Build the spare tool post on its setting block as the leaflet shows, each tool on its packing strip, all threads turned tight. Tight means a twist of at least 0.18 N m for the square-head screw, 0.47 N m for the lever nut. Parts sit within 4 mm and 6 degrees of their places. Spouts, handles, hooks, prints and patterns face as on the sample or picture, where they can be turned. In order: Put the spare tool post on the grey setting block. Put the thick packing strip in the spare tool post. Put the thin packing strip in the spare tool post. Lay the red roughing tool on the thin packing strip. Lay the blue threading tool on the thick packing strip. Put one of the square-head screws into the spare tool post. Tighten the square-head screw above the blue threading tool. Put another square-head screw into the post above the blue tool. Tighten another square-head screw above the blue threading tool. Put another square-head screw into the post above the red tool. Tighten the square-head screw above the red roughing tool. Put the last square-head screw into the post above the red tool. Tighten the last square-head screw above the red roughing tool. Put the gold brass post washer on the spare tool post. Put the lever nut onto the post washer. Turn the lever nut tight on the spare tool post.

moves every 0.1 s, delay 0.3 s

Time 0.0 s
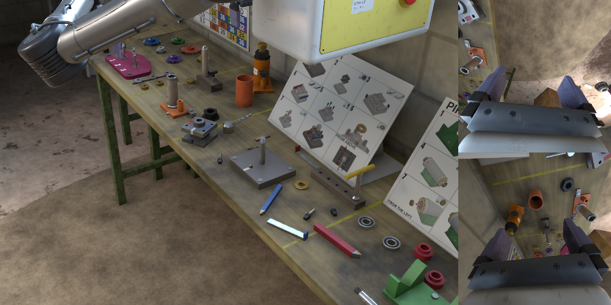C533 R516632635500600500415500447094e581612593 L414631561500600500415500447094e417593480

hold
R500498500 L500498500
R500492500e500492500 L500492500e500492500
R500485500e500484500 L500485500e500484500
R500478501e500479500 L499478500e500479500
R500475500e499478501 L500474500e499478500
R500474500e499478501 L500474500e499477500
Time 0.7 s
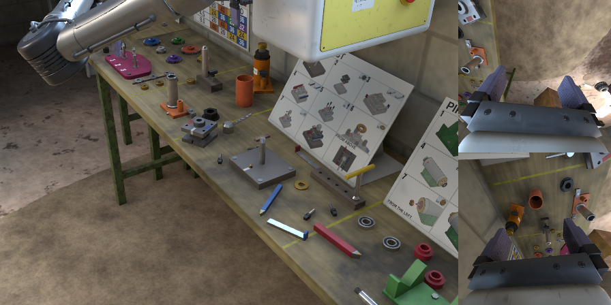C533 R516629635500600500415500447094e580611593 L414629561500600500415500447094e417592480

R500478500e500479500 L500478500e500479500
R500480500e500479500 L500481500e500480500
R500481500e500480500 L500481500e500480500
R500481500e500480500 L500481500e500480500
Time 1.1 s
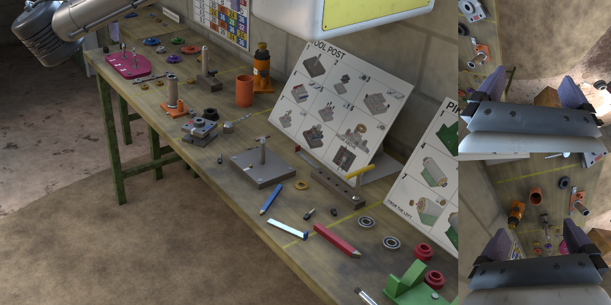C533 R516618635500600500415500447094e580602593 L414618561500600500415500447094e417582480

R500480500e500480500 L500479500e500480500
R500480500e500480500 L500480500e500480500
R500481500e500480500 L500481500e500480500
R500483500e501480499 L500483500e501481500
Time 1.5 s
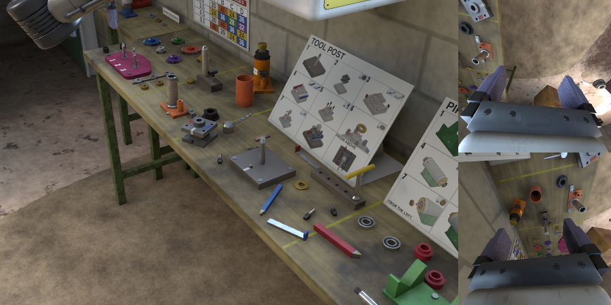C533 R516610635500600500415500447094e580593593 L414610561500600500415500447094e417573480

R500488500e501484498 L500488500e501484500
Re501492499
hold
hold
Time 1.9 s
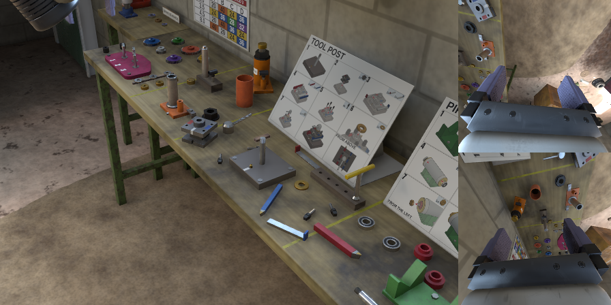C533 R516602635500600500415500447094e580584593 L414602561500600500415500447094e417565480

R500499500
hold
R500500499 L501500499
R499503495500502501500 L504502495500501500500
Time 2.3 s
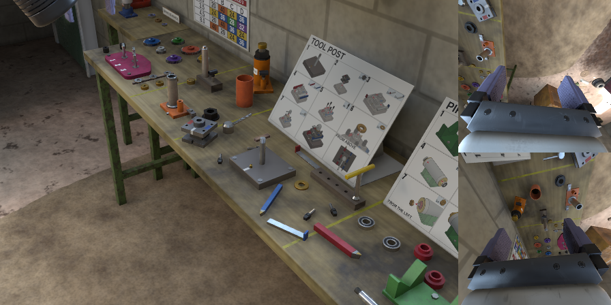C533 R516602635500600500415500447094e581582593 L414601561500600500415500447094e417563480

R498508489500504502500e507505496 L508504490500503500500
R497516479500506503500e514508495 L514508481500505500500
R497522471500509503500e520510494 L521512474500507500500
R498527463500511504500e522513490 L526515467499508500500
R499529460500513504500e520519482 L529516464499509500500
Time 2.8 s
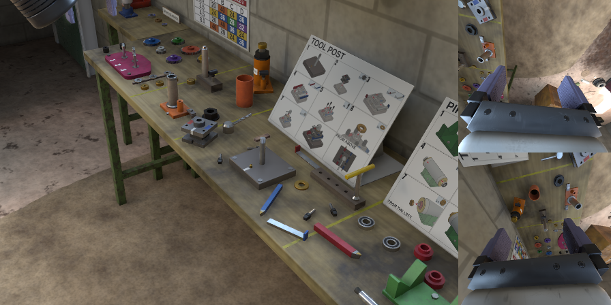C533 R515603633498600500414499449094e582583592 L416602559500600500414500449094e417563478

R501499502500500500500 L499499504500499500500
hold
hold
hold
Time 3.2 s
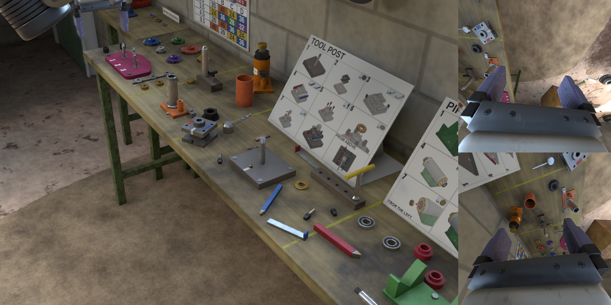C533 R514610624495600501410496457094e587586590 L426608546499600499409499459094e416564465

hold
hold
R500501499
R501506495500502500500
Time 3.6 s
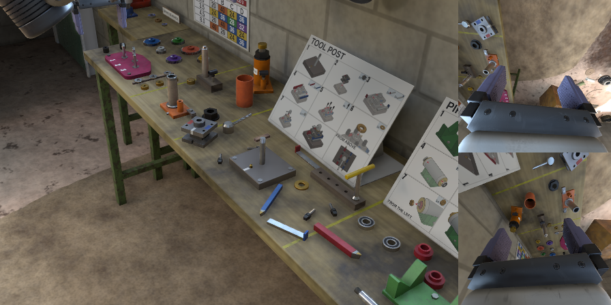C533 R514610623495600501410496457094e587587590 L422606550499600499411499455094e417564469

R502513490500504499500
R503520483500505498500
R505527476500507498500
R507533470501509498500
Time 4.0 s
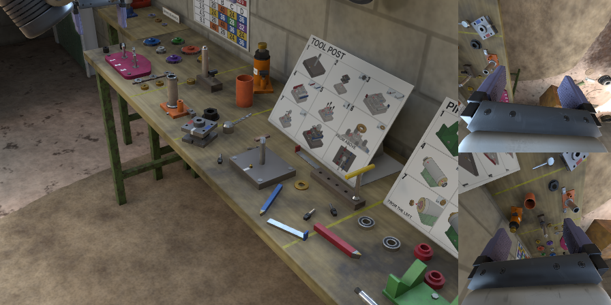C533 R514611623495600501409496458094e587587589 L422606551499600500411499455094e417564469

R509537464501511497500
R510539457501512497500
R512540451500513498500
R514540445500514498500
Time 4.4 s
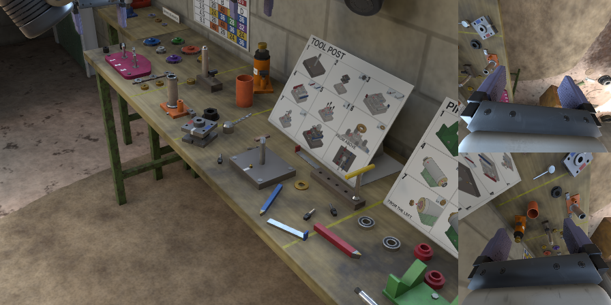C533 R516622613498600502405499468094e590594581 L422606551499600500411499455094e417564470

R516538441501515499500
R517534438501516499500
R519530435500517500500
R519524434500517500500
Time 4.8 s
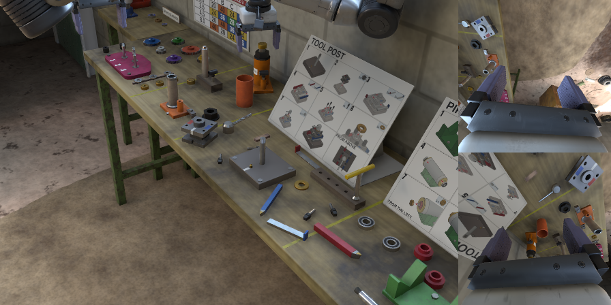C533 R521639593502600502401503487094e596604565 L422606551499600500411499455094e417564470

R519519435500517501500
R518513437500518501500
R518508440500517501500
R517503445499516501500e521496454
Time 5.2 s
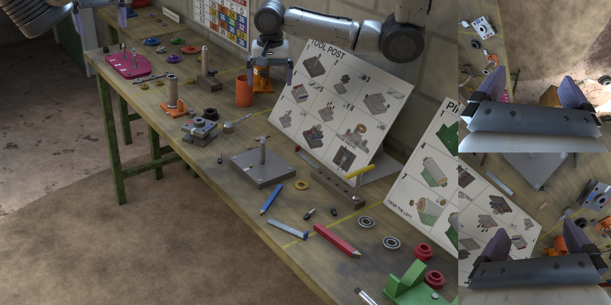C533 R529652565503600503401503512094e606611542 L422606551499600500411499455094e417564470

R516500450499515502500e519493459
R514498457499514501500e517492462
R512496463499513501500e513491466
R509495470500511501500e511492473
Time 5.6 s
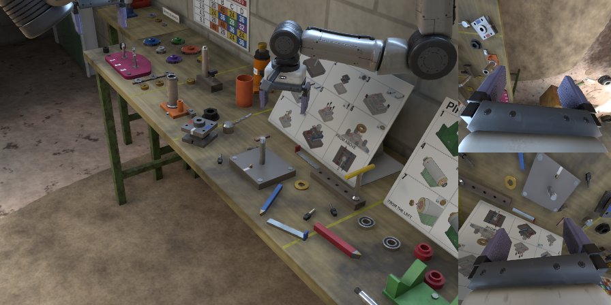C533 R536656539502600501407501537094e615611519 L422606551499600499411499455094e417564470

R508496477500508500500
R506497484499506500500
R503498491 L500500500
R501499497500501500500
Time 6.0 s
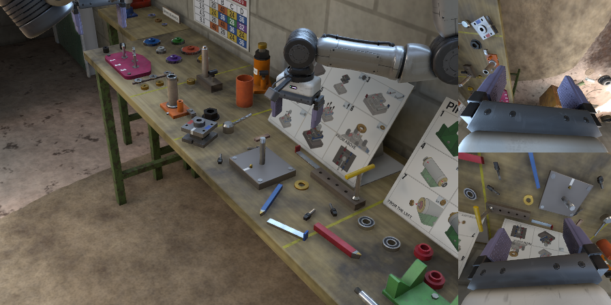C533 R541654522500600501416500554094e621607505 L422606551499600500411499455094e417564470

hold
hold
L503503496500501500500
L507507491500503500500
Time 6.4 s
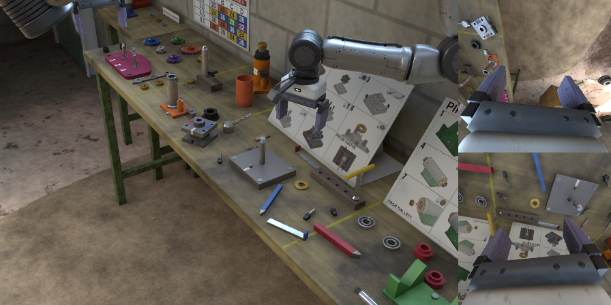C533 R543653518500600500419500559094e622605500 L422606551499600500411499455094e417564469

L513513483500505500500
L518518477500506500500
L523523470499507500500
L526525467499508499500
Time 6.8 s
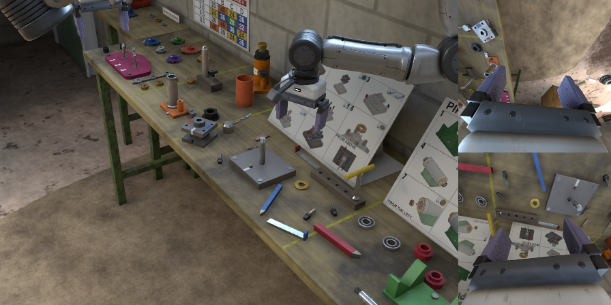C533 R543653518500600500419500559094e622605500 L424608548499600500409499458094e417565468

L527524466499509499500
L527524466499509500500
L528524466500509500500
L528523465500509500500
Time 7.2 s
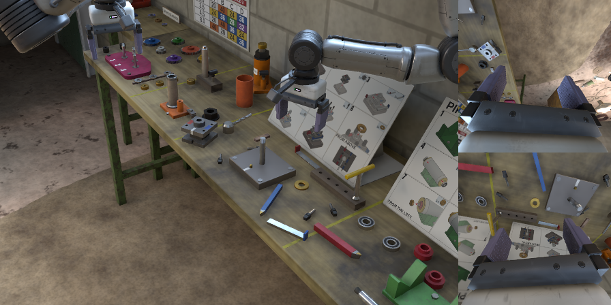C533 R543653518500600500419500559094e622605500 L434618535500600499405499468094e418566457

L528522464499510500500
L528521465499510500500
L528521464499509500500
L528520464499509499500
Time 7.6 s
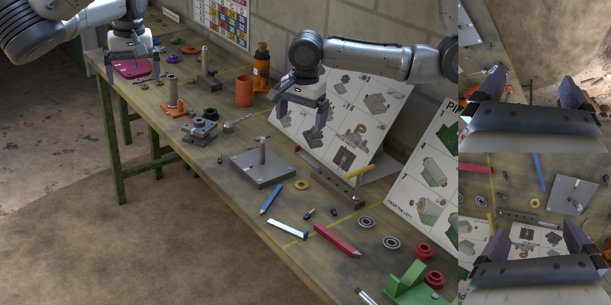C533 R543653518500600500419500559094e622605500 L446628520499600498402499481094e420567446

L529519464499509499500
L529518464499509500500
L529517464499510500500
L529516463499510500500e506500486
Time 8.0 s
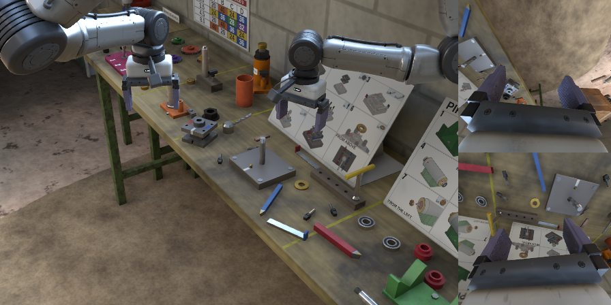C533 R543653518500600500419500559094e622605500 L458637504499600497400499496094e422567437

L529516463499509500500
L530515463500509500500
L530514462499510499500
L530513462499510499500
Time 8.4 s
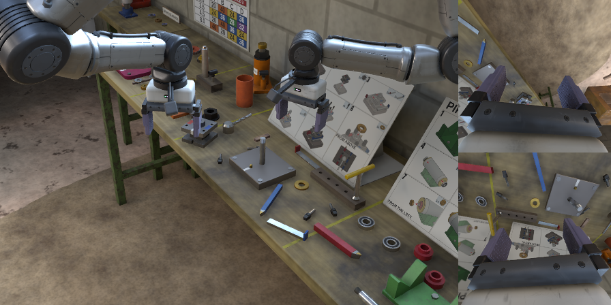C533 R543653518500600500419500559094e622605500 L470644488498600496401499510094e426567430

L529512462499510500500
L530511462499510500500
L530510462499510500500
L530509462500510500500
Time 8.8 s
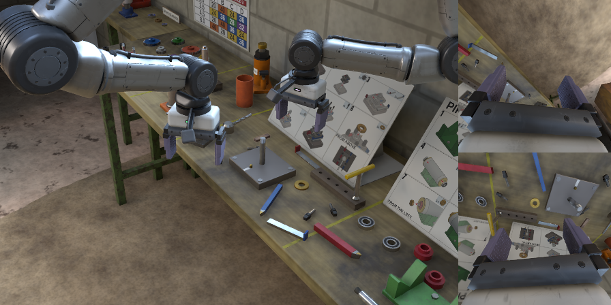C533 R543653518500600500419500559094e622605500 L483650472498600495403500524094e430569424

L530508462500510500500
L529507463499509500500
L527506466499509500500e513506492
L524504470499508500500
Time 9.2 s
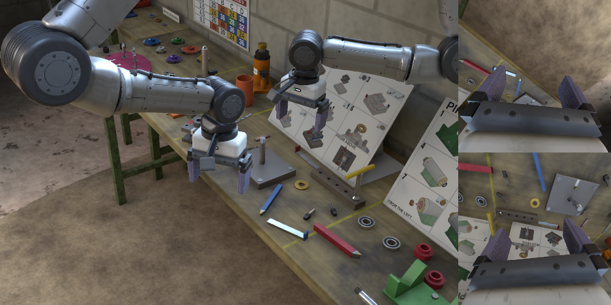C533 R543653518500600500419500559094e622605500 L496654455497600495408499539094e436571417

L517503479499505500500
L511502487499503500500
L504501494500502500500
L501500498
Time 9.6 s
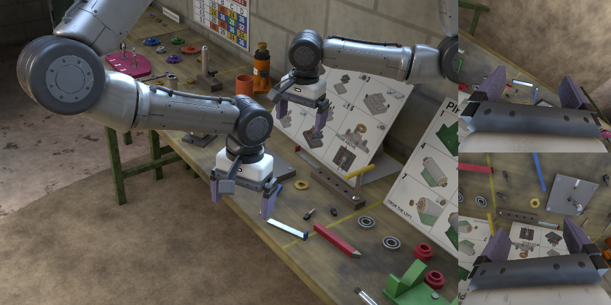C533 R543653518500600500419500559094e622605500 L507657441497600494414500551094e443574412

hold
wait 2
B501500497
B502500491
B504500483
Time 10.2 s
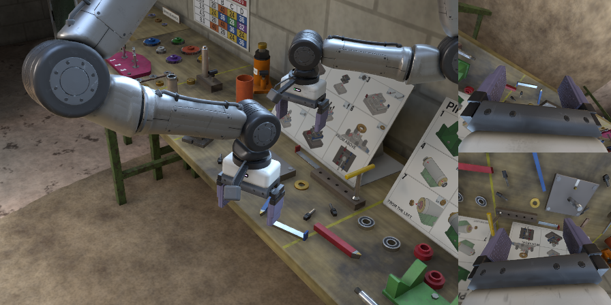C533 R543653518500600500419500559094e622605501 L509657439496600494415500552094e444574412

B506500475
B507500469
B509500462
B511501456
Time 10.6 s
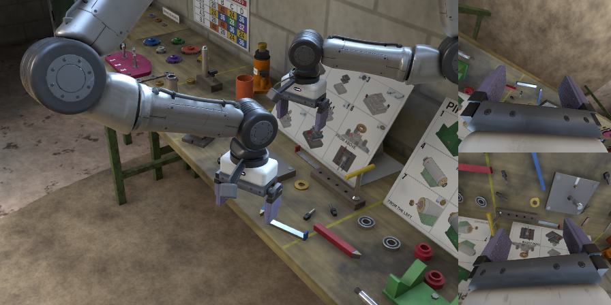C533 R543653519500600500421500561094e622605499 L507657441496600494416500554094e442574415

B513502450
B514502445
B516502439
B518504434
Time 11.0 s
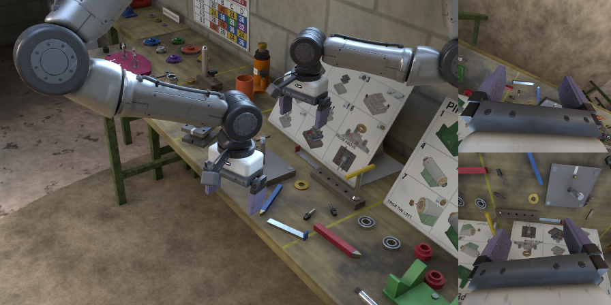C533 R545653523500600500428500569094e621605495 L500657449496600495422500563094e432574431

B519506430
B520507426
B522508423
B523510420
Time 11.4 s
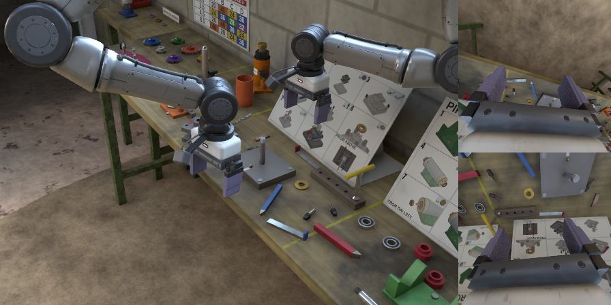C533 R547653529500600500441500581094e617605488 L490657465495600496435500576094e420574459

B523512418
B522513416
B522515415
B521517415
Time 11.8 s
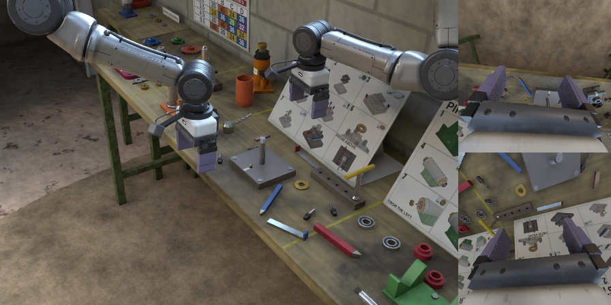C533 R549653537500600500462500592094e608605481 L479657487494600497454500589094e410574498

B520518415
B519519416
B517520417
B515520419
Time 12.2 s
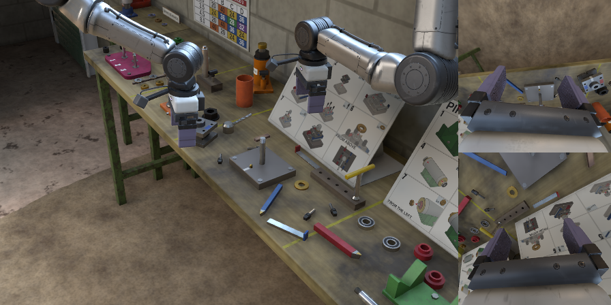C533 R551653544500600500486500599094e594605475 L471657514493600499478500598094e406574541

B513520421
B511520425
B510519428
B508518433
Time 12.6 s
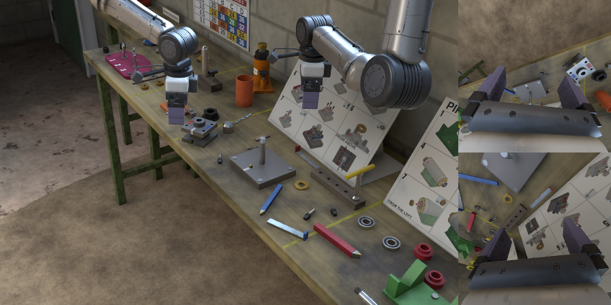C533 R552653549500600500511500599094e576605471 L466657539493600500503500600094e411574582

B506517437
B505515442
B503513448
L501500500 B502512454
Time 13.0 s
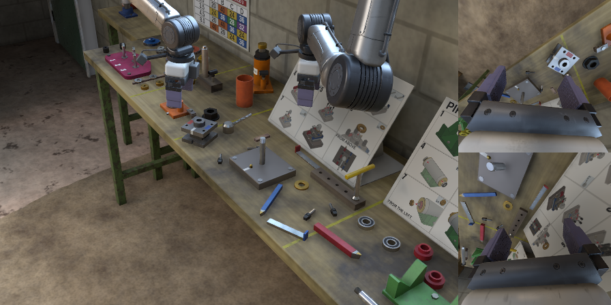C533 R552653552500600500532500595094e559605470 L467657561494600502524500597094e421574614

B502510460
B502508466
B501507473
B500505480
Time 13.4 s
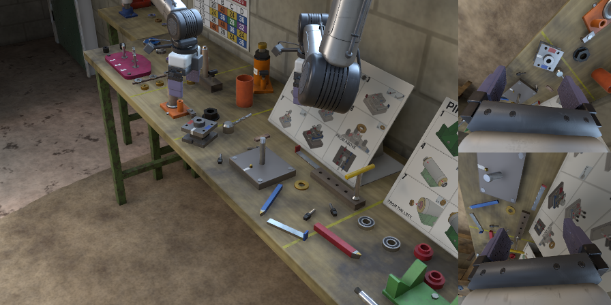C533 R551653552500600500547500588094e545605471 L468657575494600503540500592094e432574635

B500503487
hold
hold
hold
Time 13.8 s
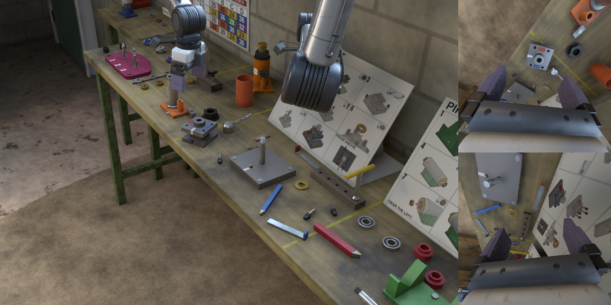C533 R551653552500600500554500584094e538605472 L470657582494600503547500588094e439574645

L502504500
L504509501500501499500
L506518502499501498500
L507525502499501498500
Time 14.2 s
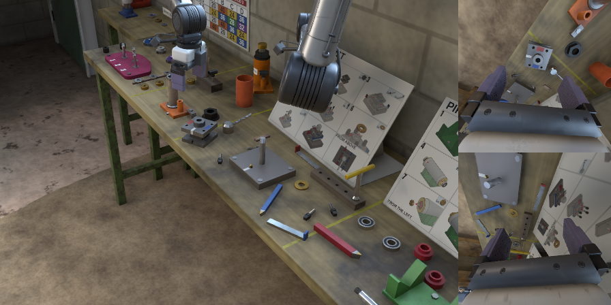C533 R551653552500600500555500583094e537605472 L471657583494600503548500588094e440574646

L509533502499502498500
L510537502499503498500
L508535501499502498500
L505530501499501498500
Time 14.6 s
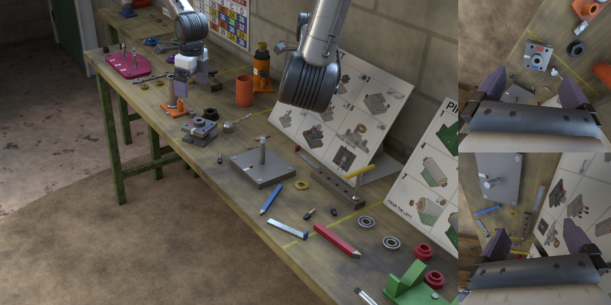C533 R551653552500600500555500583094e537605472 L473664583496600502549500587094e442577645

L502521501499501498500
L501513501
hold
L501501499
